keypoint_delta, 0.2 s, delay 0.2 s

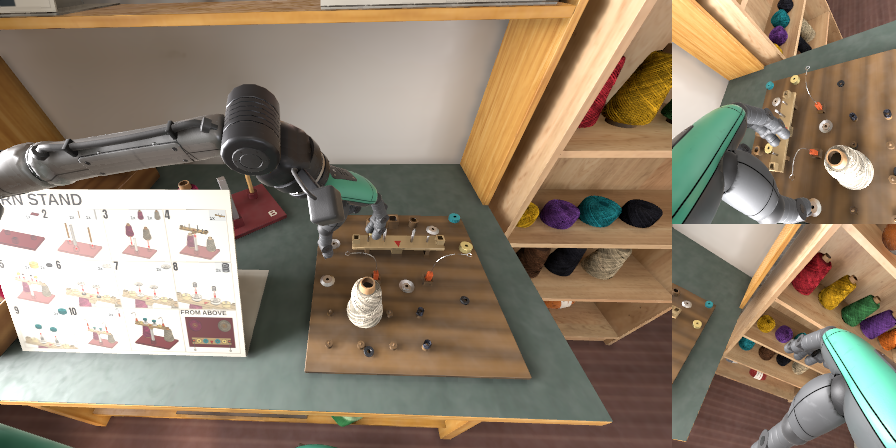R 428 73 139, -1 100 0, 21 0 98, 96, tips 15 -12 123, 21 106 124, 4 106 125, -13 107 122, -28 104 102. L 18 302 277, -1 100 1, -86 0 -52, 68, tips 15 -6 125, 24 -88 126, 7 -88 126, -10 -40 66, -22 -39 59. Base. Head 12 39. Camera 508, -1 70 72, 100 2 0

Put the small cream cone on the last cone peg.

R500500500t500500500i500500500r500500500 L525557470496500504509498499t500500500i500500500m500500500r500500500l500500499 B500500500 E501500
